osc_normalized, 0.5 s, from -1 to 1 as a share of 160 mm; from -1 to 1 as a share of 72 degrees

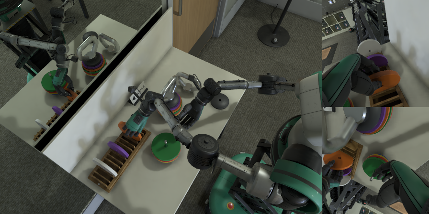R 513 122 201, 26 96 -9, 6 -11 -99, 50, tips 15 14 125, 21 79 126, 4 79 125, -13 80 122, -28 82 110. L 703 241 140, 35 8 -93, 5 -100 -7, 8, tips 15 -33 124, 25 -56 125, 4 -57 124, -12 -57 121, -28 -58 109. Base. Camera 264 560 1240, 29 -39 -87, -84 -55 -4

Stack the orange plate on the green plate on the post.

[0.035, 0.180, 0.152, 0.382, -0.109, -0.015, -0.05, 0.000, 0.000, 0.000, 0.000, 0.000, 0.000, 0.000, 0.000, 0.000, 0.000, 0.000, 0.000, 0.000, 0.000, 0.000, -0.101, 0.081, 0.683, 0.022, -0.001, -0.062, 1.00, 0.007, -0.008, -0.008, 0.000, 0.000, 0.000, 0.000, 0.000, 0.000, 0.000, 0.000, 0.000, 0.004, 0.008, -0.002, 0.000, 0.000, 0.000]
